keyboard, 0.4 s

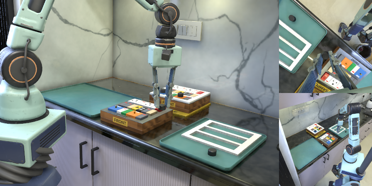R 85 301 944, 0 100 -1, -97 0 -23, 23. Base. Camera 421, 1 28 96, 100 -3 0

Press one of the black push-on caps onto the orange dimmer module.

> a66 r1 w47 q30 x10
